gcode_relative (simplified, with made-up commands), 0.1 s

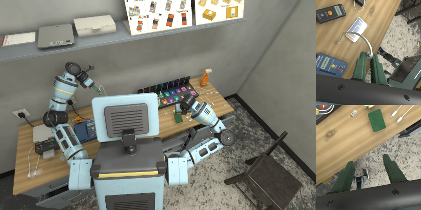R 433 -339 1106, 27 1 -96, -1 -100 -1, 56. L 531 228 1242, -5 -50 -87, -77 -54 35, 10. Base. Camera -215 -69 2036, 61 -9 -78, -7 -100 6

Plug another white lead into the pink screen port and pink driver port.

T2 G91 G1 X-5.0 Y-11.7 Z3.8 A0.6 B-1.7 C-3.3 S0.2
